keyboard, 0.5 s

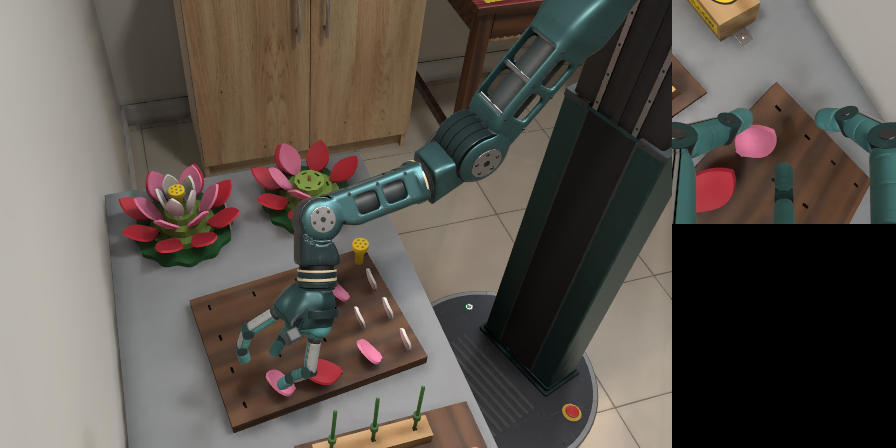R -73 936 566, -49 82 -29, -62 -9 78, 62, tips 0 -40 153, 35 20 152, -34 19 153. Base. Camera 1057, 2 74 68, 100 -3 0

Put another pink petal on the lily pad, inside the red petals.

> f37 w1
